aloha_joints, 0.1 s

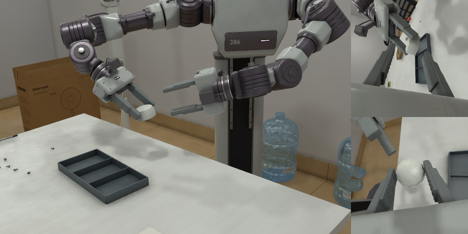R joints 55 75 -47 90 -61 32 -122, 530 -353 144, 37 72 -59, 83 -54 -14, 53. L joints 90 -7 -129 57 30 36 -162, 531 -290 169, -22 -94 -25, -2 26 -97, 54. Torso joints 620. Camera 1524 -270 488, -94 0 -34, 1 100 -4
[1.571, -0.116, -2.249, 1.000, 0.527, 0.622, -2.821, 0.52, 0.957, 1.303, -0.821, 1.566, -1.071, 0.553, -2.135, 0.51, 0.620]

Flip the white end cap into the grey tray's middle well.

[1.575, -0.109, -2.248, 1.003, 0.530, 0.631, -2.819, 0.52, 1.002, 1.273, -0.851, 1.457, -1.099, 0.449, -2.153, 0.42, 0.620]
